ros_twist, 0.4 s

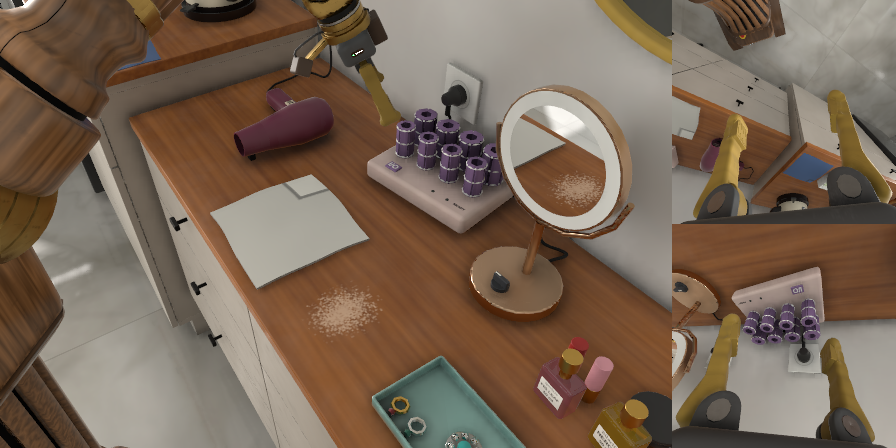R 559 -443 196, 16 -38 -91, 93 37 1, 100. L 398 181 275, 0 0 -100, 0 100 0, 100. Camera -177 -562 622, 71 19 -68, 23 -97 -4

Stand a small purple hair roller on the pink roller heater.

right_twist: {linear: {x: -0.033, y: 0.013, z: 0.012}, angular: {x: 0.00, y: 0.00, z: 0.00}}
right_gripper: {position: 0.100}
left_twist: {linear: {x: 0.000, y: 0.000, z: 0.000}, angular: {x: 0.00, y: 0.00, z: 0.00}}
left_gripper: {position: 0.100}
